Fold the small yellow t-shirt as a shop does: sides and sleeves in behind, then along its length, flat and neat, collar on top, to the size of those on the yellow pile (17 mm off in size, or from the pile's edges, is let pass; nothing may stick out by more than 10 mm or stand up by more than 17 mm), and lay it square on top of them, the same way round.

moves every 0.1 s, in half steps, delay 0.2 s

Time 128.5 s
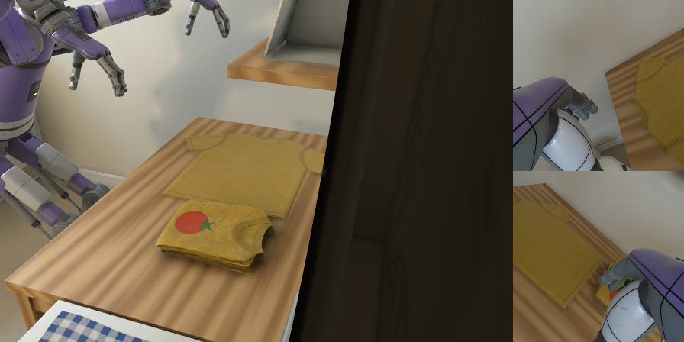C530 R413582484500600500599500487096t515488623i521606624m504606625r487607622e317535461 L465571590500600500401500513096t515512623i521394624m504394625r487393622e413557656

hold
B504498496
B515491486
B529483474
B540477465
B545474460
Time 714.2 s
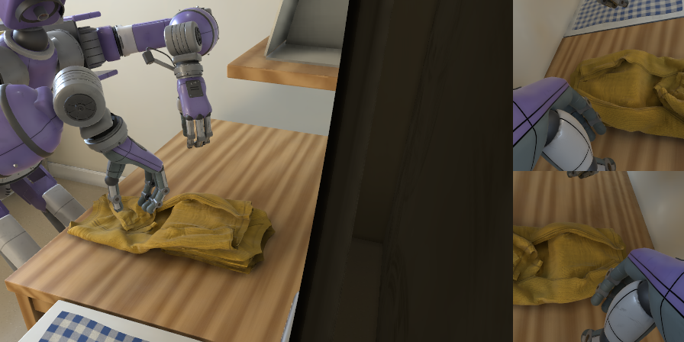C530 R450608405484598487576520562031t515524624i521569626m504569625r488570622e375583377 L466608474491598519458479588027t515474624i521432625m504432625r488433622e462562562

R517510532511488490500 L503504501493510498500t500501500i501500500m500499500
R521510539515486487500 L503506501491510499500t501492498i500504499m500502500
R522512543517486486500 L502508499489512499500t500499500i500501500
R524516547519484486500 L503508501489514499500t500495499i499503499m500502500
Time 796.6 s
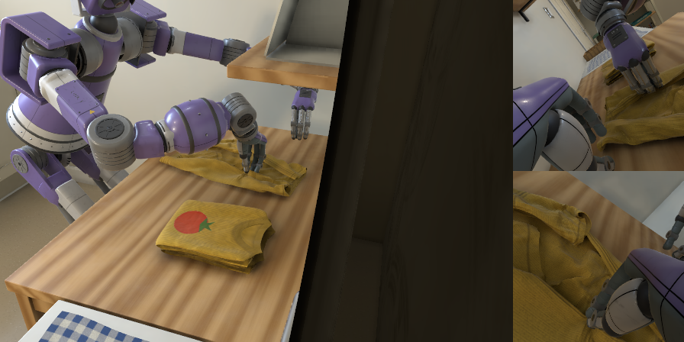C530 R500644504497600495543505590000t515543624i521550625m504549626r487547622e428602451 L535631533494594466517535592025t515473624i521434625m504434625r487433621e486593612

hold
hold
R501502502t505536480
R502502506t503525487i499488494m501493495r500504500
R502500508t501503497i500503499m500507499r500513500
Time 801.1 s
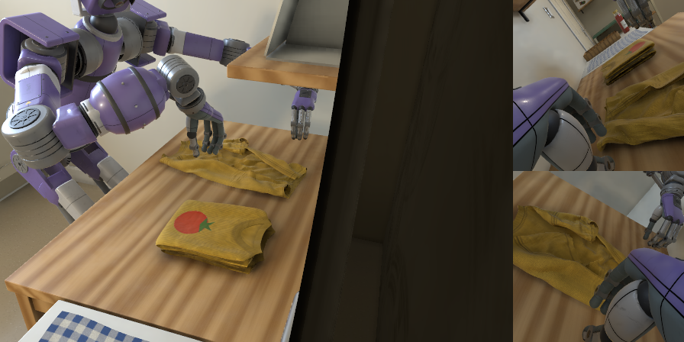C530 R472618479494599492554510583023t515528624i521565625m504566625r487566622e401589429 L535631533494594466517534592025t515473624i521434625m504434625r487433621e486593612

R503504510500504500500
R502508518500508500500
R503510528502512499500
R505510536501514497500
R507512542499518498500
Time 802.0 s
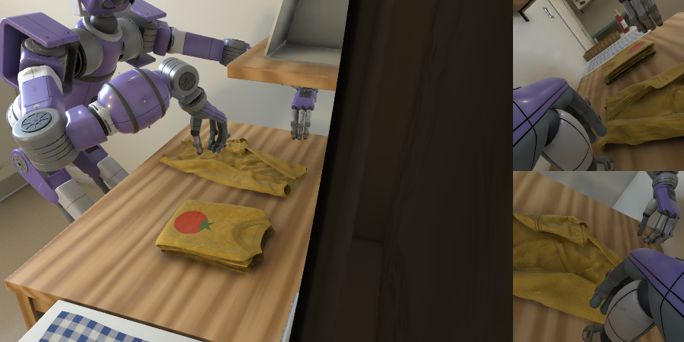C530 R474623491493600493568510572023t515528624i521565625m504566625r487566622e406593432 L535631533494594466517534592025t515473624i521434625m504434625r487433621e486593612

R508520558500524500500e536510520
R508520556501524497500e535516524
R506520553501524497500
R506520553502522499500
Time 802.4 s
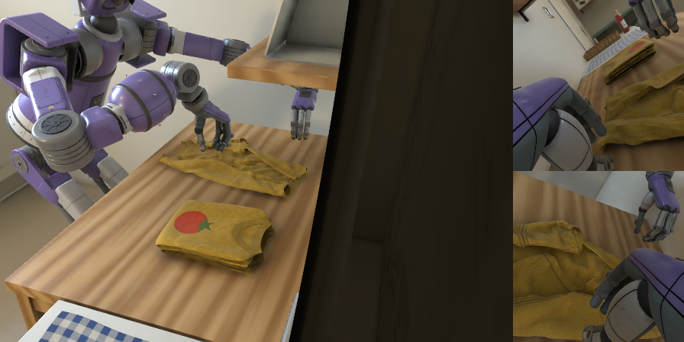C530 R475627503493600495580509559023t515528624i521565625m504566625r487566622e414595436 L535631533494594466517534592025t515473624i521434625m504434625r487433621e486593612

R506520546500520500500
R507518540499518498500
R506518538499518498500
R505518536501516497500
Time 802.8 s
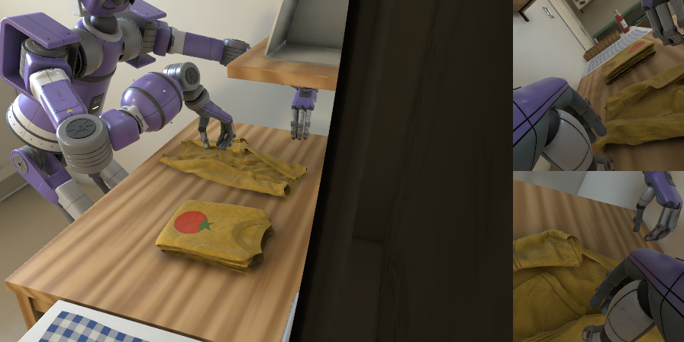C530 R476631514493600496589508545023t515528624i521565625m504566625r487566622e421600443 L535631533494594466517534592025t515473624i521434625m504434625r487433621e486593612

R505518534502516499500
R505518534501518497500
R505518534499516498500
R504518532499514498500
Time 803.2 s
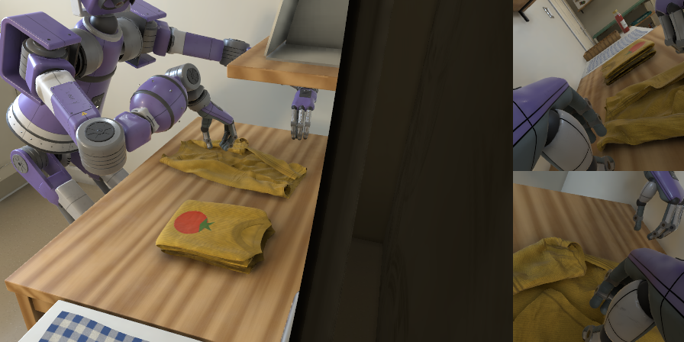C530 R478635522493600498594507533023t515528624i521565625m504566625r487566622e426604449 L535631533494594466518534592025t515473624i521434625m504434625r487433621e486593612

R505516528501514497500
R504516524501512497500
R503516516499508498500
R501516510500506500500
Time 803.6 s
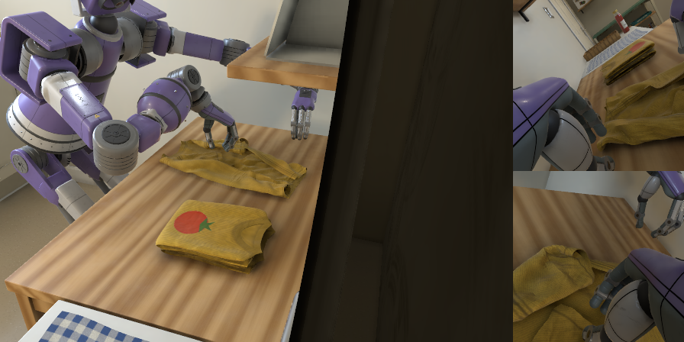C530 R479639528495600499597505523023t515528624i521565625m504566625r487566622e430607455 L535631533494594466517534592025t515473624i521434625m504434625r487433621e486593612

R499514504
R499512503e499500498
R500508500
hold
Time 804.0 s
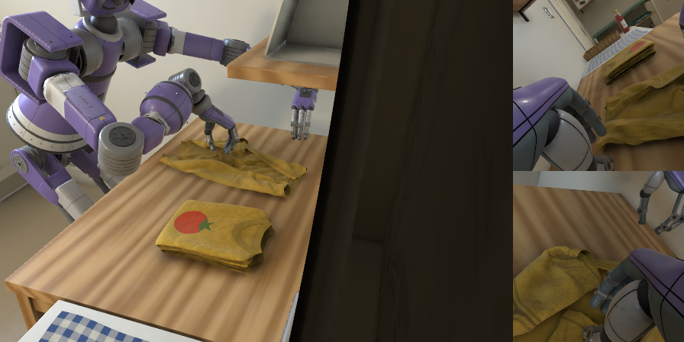C530 R479642531495600499598505519023t515528624i521565625m504566625r487566622e430609457 L535631533494594466518534592025t515473624i521434625m504434625r487433621e486593612

hold
hold
R500506500
R500510500
R500512500
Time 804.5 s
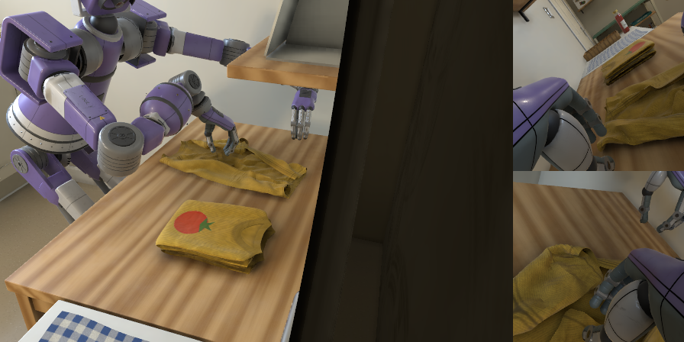C530 R479643530495600499598505519023t515528624i521565625m504566625r487566622e430609457 L535631533494594466518535592025t515473624i521434625m504434625r487433621e486593612

R500510500
R500508500
R500506500
hold
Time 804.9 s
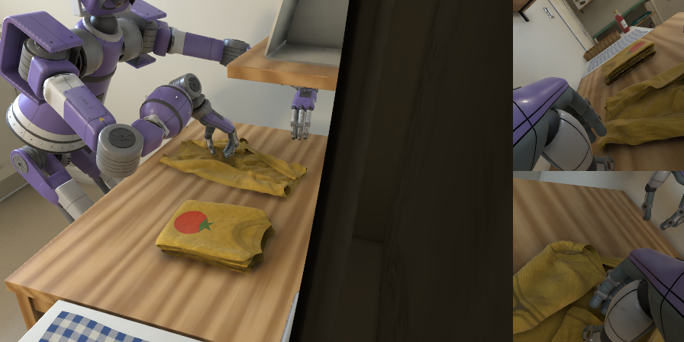C530 R479645531495600499598505519023t515528624i521565625m504566625r487566622e429610457 L535631533494594466517535592025t515473624i521434625m504434625r487433621e486593612

hold
hold
R497500499t500505500i500495500m500495500r500494500
R496500499
R494500500i500495500r500494500
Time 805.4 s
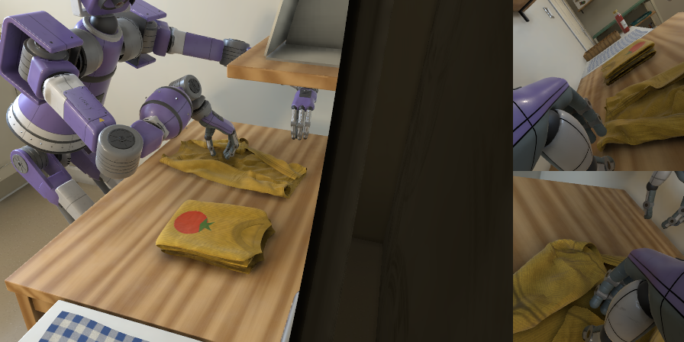C530 R479646530495600499598505519021t515529624i521565625m504565625r487565622e429610457 L535631533494594466517535592025t515473624i521434625m504434625r487433621e486593612

R493500498t500504500i500495500m500495500r500494500
R493500498t500504500i500495500m500495500r500494500
R494500500t500504500i500495500r500494500
R496500499t500504500i500494500m500495500r500494499
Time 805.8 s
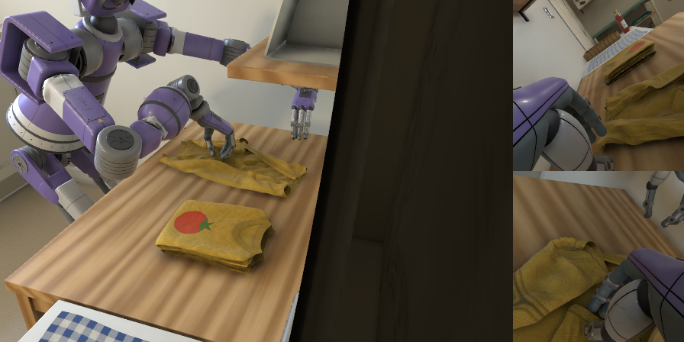C530 R477646530495600499598505519009t515535624i521558626m504559625r487557622e428611456 L535631533494594466517535592025t515473624i521434625m504434625r487433621e486593612

R496498499t500504500i500495500m500495500r500494499
Rt500504500i500494500m500495500r500494500
R497498499t500505500i500494499m500495500
Rt500505500i500495499m500495500r500497500
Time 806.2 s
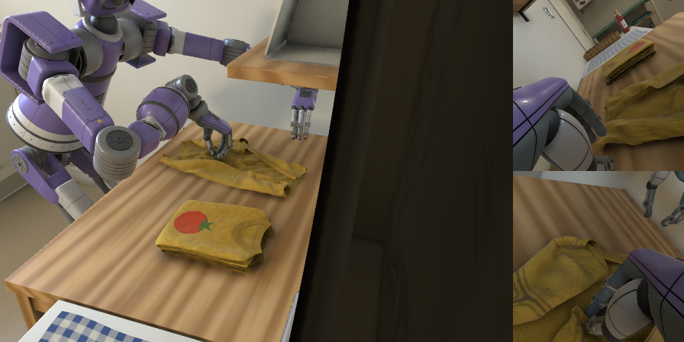C530 R476645530495600499598505519000t515539625i521552626m504553625r487550621e428611456 L535631533494594466517535592025t515473624i521434625m504434625r487433621e486593612

Rt500506500m500495500
Rt500507500
Rt501509497i499493498m500498499
Rt502525490i497485494m500492496
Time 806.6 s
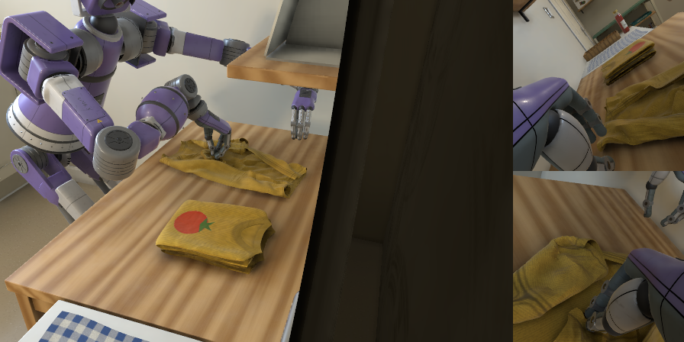C530 R476645530495600499598505519000t515541626i522550626m504548626r487547622e428611456 L535631533494594466517535592025t515473624i521434625m504434625r487433621e486593612

Rt505539481i496478489m501488493
Rt505541478i494477488m501487493
Rt505534481i493482490
Ri495480489
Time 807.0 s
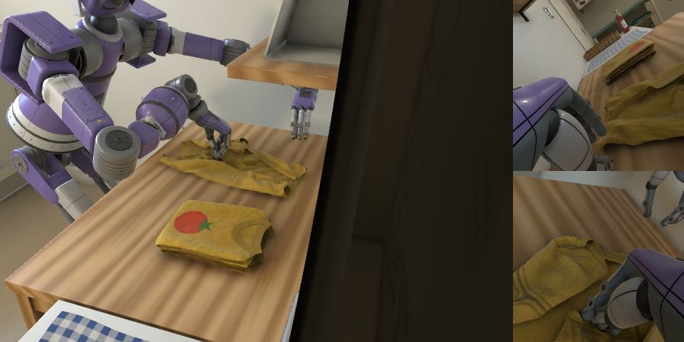C530 R476645530495600499598505519000t514552622i523546624m503546625r487547622e428611456 L535631533494594466517535592025t515473624i521434625m504434625r487433621e486593612

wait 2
R503498501
R503494501i496478488
R503490501
R504490501
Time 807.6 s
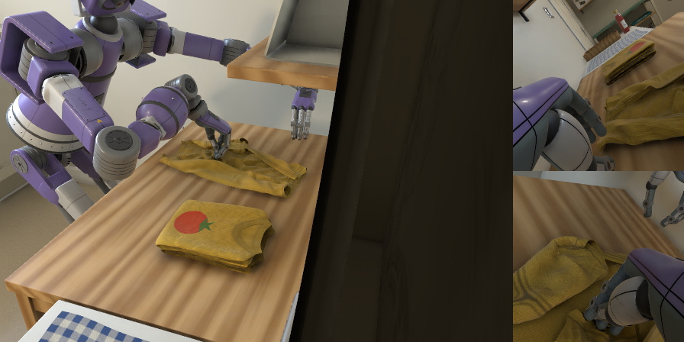C530 R476645530495600499598505519000t514553622i522548625m504547625r487547622e428610456 L535631533494594466517534592025t515473624i521434625m504434625r487433621e486593612

R504488501
R504488501i496478488
R503492501
R502496499
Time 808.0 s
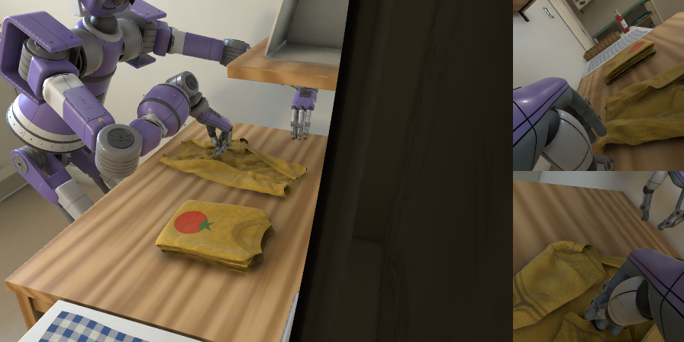C530 R477642530495600499598505519000t514553622i522548625m504547625r487547622e429609456 L535631533494594466517534592025t515473624i521434625m504434625r487433621e486593612

Rt500490502i499503501m499504500r500504500
Ri500503501
Rt499490501
R500498500i501502500m499503501
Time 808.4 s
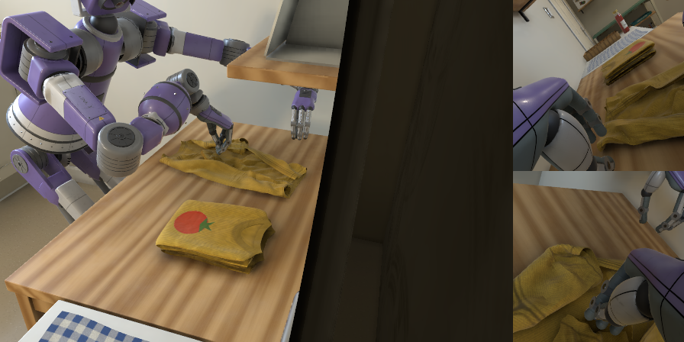C530 R478642530495600499598505519000t514552622i522549625m504548625r487548621e430609456 L535631533494594466517535592025t515473624i521434625m504434625r487433621e486593612

Rt499491501i502502501
Rt498488502i502506502m499506502r500503500
Rt498482502i502511503m498510502r500508500
Rt497479502i503516504m499516504r501508499
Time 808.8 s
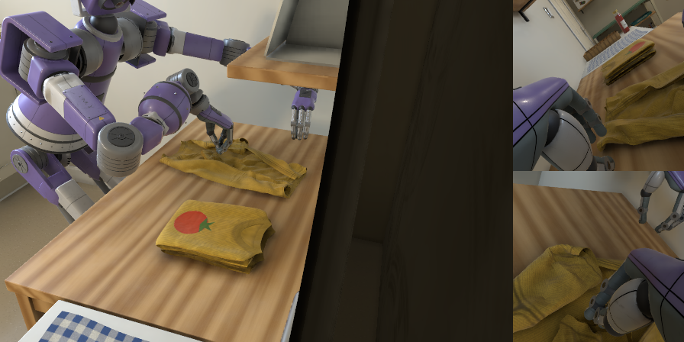C530 R478641530495600499598505519000t514551620i523548625m503548624r487551622e430609456 L535631533494594466517535592025t515473624i521434625m504434625r487433621e486593612

Rt497479502i502515503m499515503r500509500
Rt500490501i501511502
Ri499507501m501503499r500505501
Rt502499501i498504500
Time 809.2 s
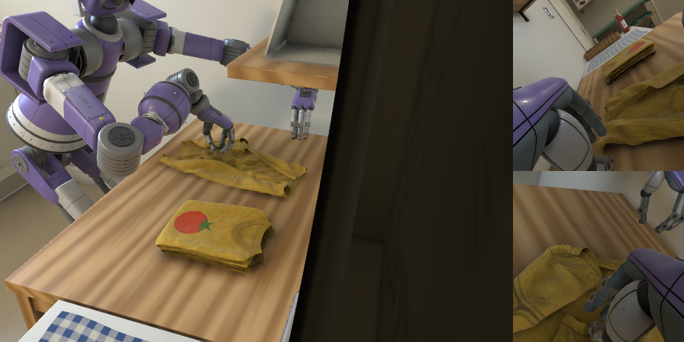C530 R478641530495600499598505519017t511531622i525562628m502563627r488560621e430609456 L535631533494594466517535592025t515473624i521434625m504434625r487433621e486593612

Rt502501501m501500499
Ri498500499
Ri499500499
Ri499498498m501500499
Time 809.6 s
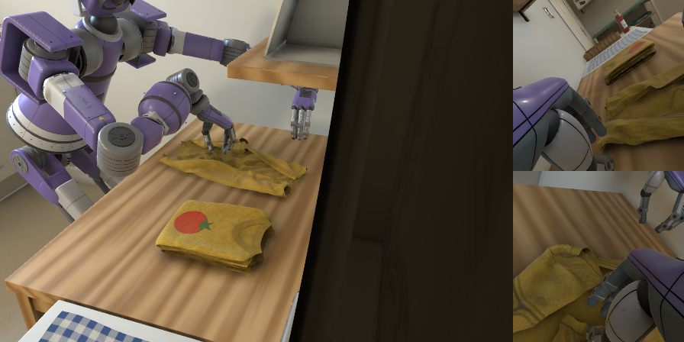C530 R478641530495600499598505519022t513529623i524567629m503564626r488564622e430609456 L535631533494594466517535592025t515473624i521434625m504434625r487433621e486593612

Ri499497498
Rt501500500
Rt502501501i499499499
hold
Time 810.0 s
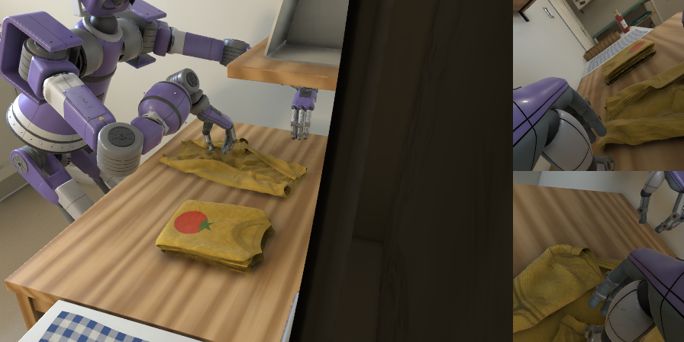C530 R478641530495600499598505519019t514530623i522564626m504564625r488564622e430609456 L535631533494594466517535592025t515473624i521434625m504434625r487433621e486593612

hold
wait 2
R498500501499500498500t500496500i500504500m500504500r500504500
R494502502
R491502505501500496500m500503500
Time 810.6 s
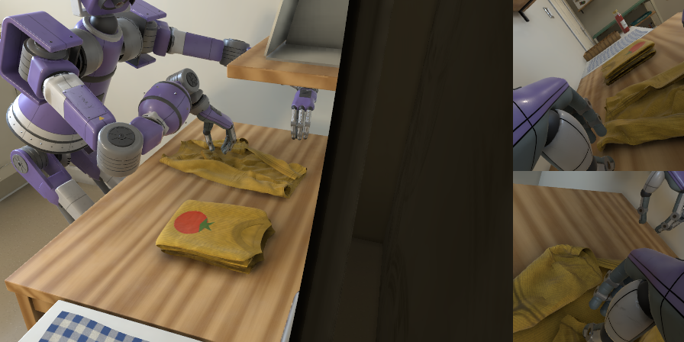C530 R477641530495600499598505519020t515530624i521564626m504565625r488565622e430609456 L535631533494594466517535592025t515473624i521434625m504434625r487433621e486593612

R487502506
R489502506501500496500
R493504504
R496506501
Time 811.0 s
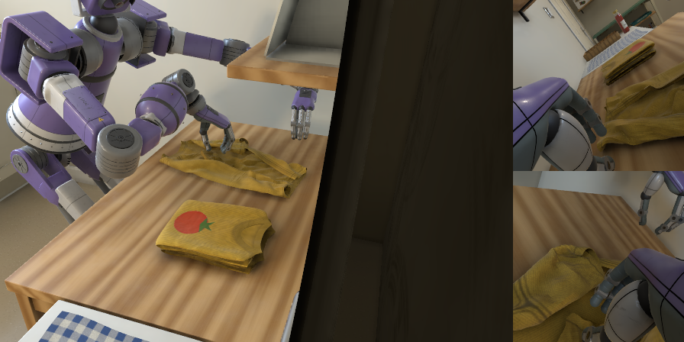C530 R475642531498600499598502519026t515527624i521567626m504567625r488568622e429610456 L535631533494594466517535592025t515473624i521434625m504434625r487433621e486593612

R498506501
R500510500
R500512500
R500512500
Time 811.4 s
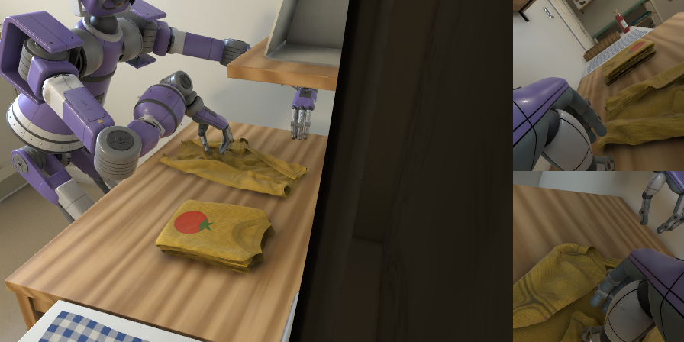C530 R475643532499600500598501519026t515527624i521567626m504567625r488568622e428611456 L535631533494594466517535592025t515473624i521434625m504434625r487433621e486593612

R500512500
R500510500
R500508500
hold
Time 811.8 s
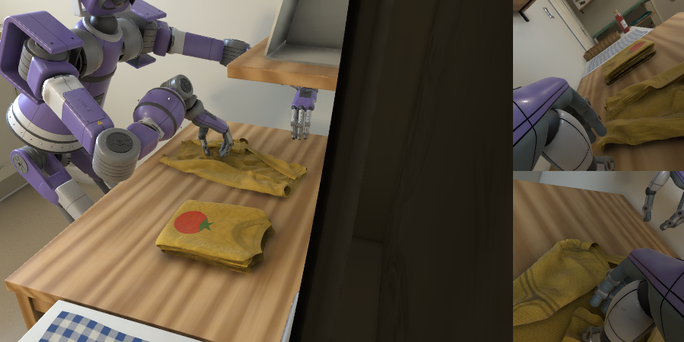C530 R475646532499600499598501519026t515527624i521567626m504567625r488568622e427612456 L535631533494594466518535592025t515473624i521434625m504434625r487433621e486593612

hold
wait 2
R496498499501500496500t500503500i500496500m500498500r500497500
R491498499503500491500t500506500i500494500m500495500r500494500
R491498499501500491500i500494500e490500489
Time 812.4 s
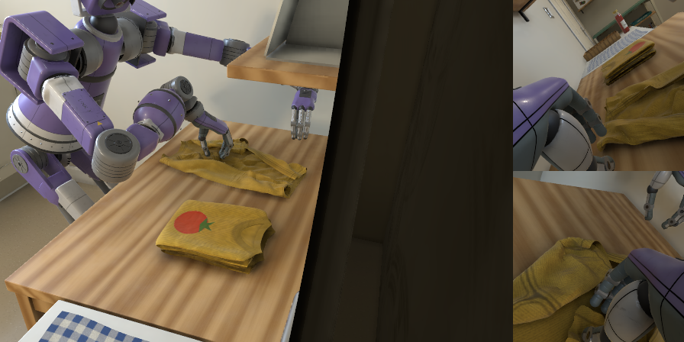C530 R475646532499600500598501519026t515527624i521567626m504567625r488568622e426613456 L535631533494594466517535592025t515473624i521434625m504434625r487433621e486593612

R493500498501500496500t500505500i500493500m500495500r500494500
R494500500501500496500t500504500i500494500m500495500r500494500
R493500498t500504500i500493500m500495500r500494500
R493500498501500497500t500504500i500493500m500495500r500494500
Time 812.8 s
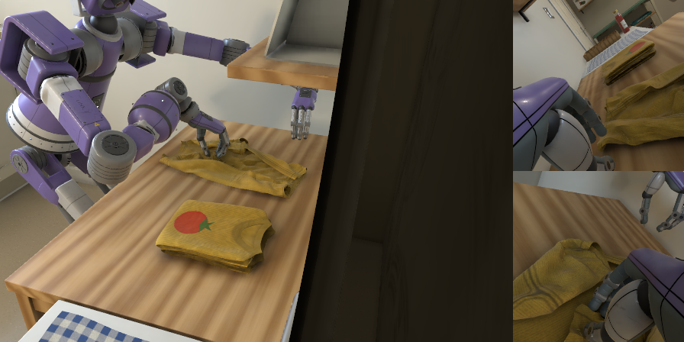C530 R473646531505600501598495519013t515533624i521560626m504562625r488561622e424613454 L535631533494594466517535592025t515473624i521434625m504434625r487433621e486593612

R493500498501500497500t500505500i500493499m500495500r500494500
Rt500505500i500492499m500495500r500494500
R496500499499500498500t500505500i500493498m500494500r500494499
Rt500506500m500494500r500494499
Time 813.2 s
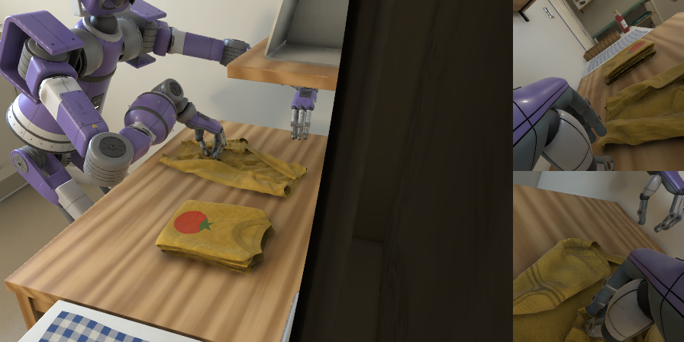C530 R472646531507600502598493519002t515537625i521552626m504556626r488554622e423614454 L535631533494594466517535592025t515473624i521434625m504434625r487433621e486593612

Rt500508499m500494499
Rt500505498i499497499m500498499r500498500
Rt502519493i498489496m501495497
Rt504532485i497481492m501491495
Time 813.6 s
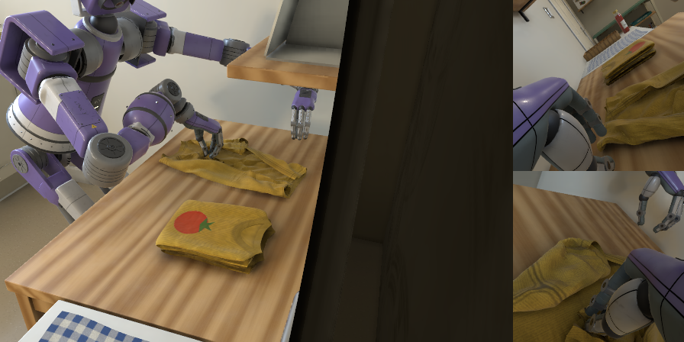C530 R471646531508600501598492519000t515538626i522551626m504550626r488547621e423614453 L535631533494594466518535592025t515473624i521434625m504434625r487433621e486593612

Rt506541478i496475488m501489494
Rt506540478
hold
Rm502489494
hold
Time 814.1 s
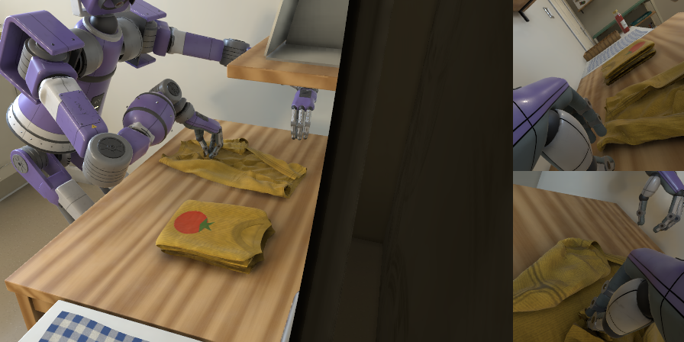C530 R472646531508600501598492519000t514542624i522550626m503550625r487547621e423614453 L535631533494594466517535592025t515473624i521434625m504434625r487433621e486593612

hold
R500498500
R502496499t507536480
R503494501
R503494501501500502500
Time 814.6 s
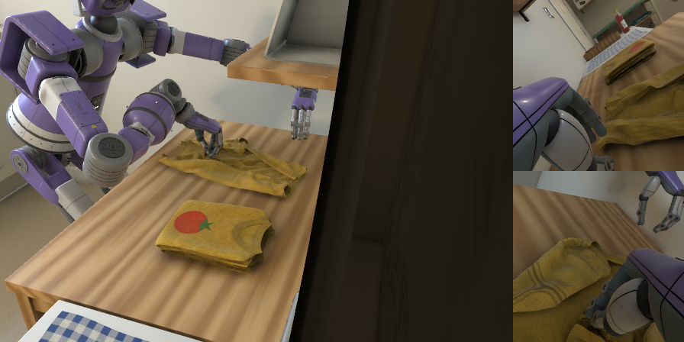C530 R472646531508600501598492519000t513545624i522549625m501550625r487547621e423614453 L535631533494594466517535592025t515473624i521434625m504434625r487433621e486593612

R503494501m504488494
R503494501499500503500
R503494501499500503500
R503496503499500503500m503487493
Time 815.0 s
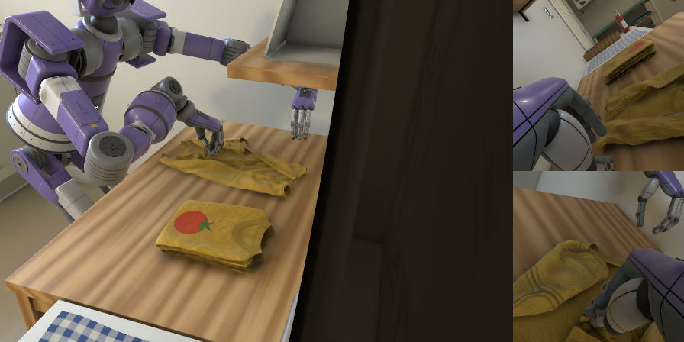C530 R472644531507600502598493519000t513546624i522549625m502551626r487547621e424613454 L535631533494594466517534592025t515473624i521434625m504434625r487433621e486593612

R505498503499500503500
R505498503499498503500
R506498504501496502500
R508498506501496502500
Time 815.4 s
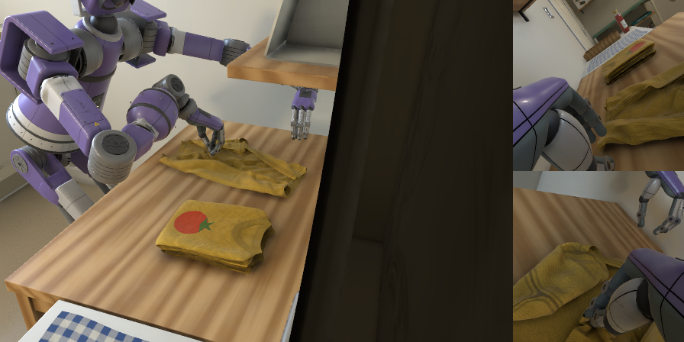C530 R473643532505600500598495519000t513546624i522549625m501551626r487547621e426612455 L535631533494594466517534592025t515473624i521434625m504434625r487433621e486593612

R508498506499496503500
R508498506499496503500
R508500506501496502500
R507500508501494502500
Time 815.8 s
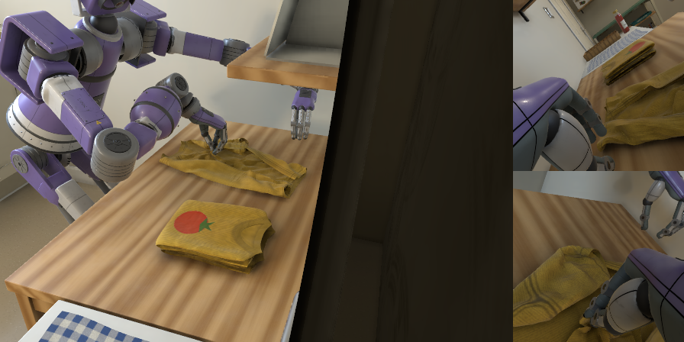C530 R474643533503600500597497522000t513546624i522549625m501551626r487547621e427611456 L535631533494594466517534592025t515473624i521434625m504434625r487433621e486593612

R507498508499494503500
R508498506499494503500
R508500504
R504500505501496502500
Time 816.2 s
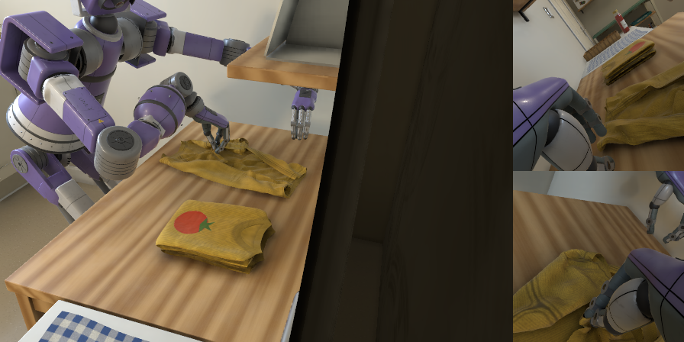C530 R476643534501600500596499526000t513546624i522549625m501551626r487547621e429611457 L535631533494594466517534592025t515473624i521434625m504434625r487433621e486593612

R503500503
R503500501500498500500
hold
hold
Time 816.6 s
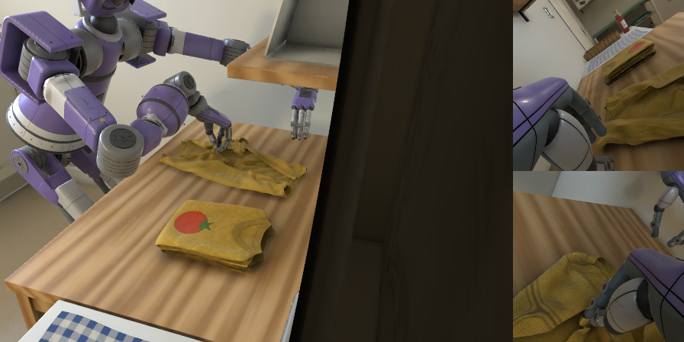C530 R477643535500600500596500529000t513546623i522548625m501551626r487547621e429610457 L535631533494594466517534592025t515473624i521434625m504434625r487433621e486593612

hold
R500502500
R500504500
R500506500
R503508501
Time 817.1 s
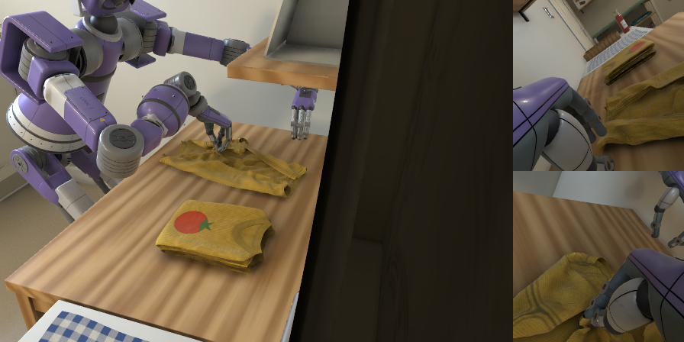C530 R477643535500600500596500529000t513546623i522548625m501551626r487547621e429611457 L535631533494594466517535592025t515473624i521434625m504434625r487433621e486593612

R503508501
R500506500
R500506500
R500506500
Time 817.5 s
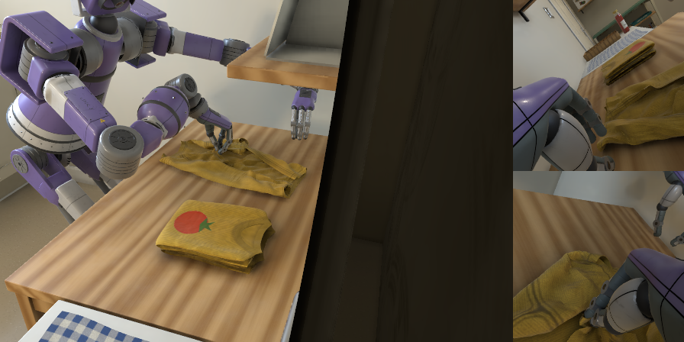C530 R477645535500600500596500529000t513546623i522548625m501551626r487547621e429611458 L535631533494594466517535592025t515473624i521434625m504434625r487433621e486593612

hold
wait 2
R503500501t507530484i497482491m504489495r500502500
R504500501t504512494i499495497m503499498r499509501
R507500502499500503500t503489500i500511500m501511500r499516501
